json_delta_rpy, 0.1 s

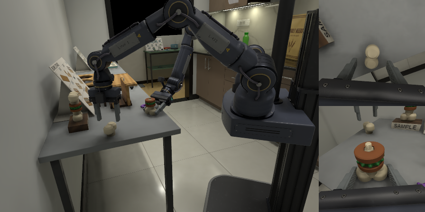R 510 121 839, 31 86 -41, 94 -33 0, 69. L 590 361 896, 0 0 -100, -99 -16 0, 68. Base. Camera 138 950 1206, 34 -87 -36, -94 -35 -5

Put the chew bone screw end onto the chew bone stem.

{"right": {"grip": 0.54}, "left": {"position": {"x": 0.0, "y": -0.2, "z": -2.6}}}
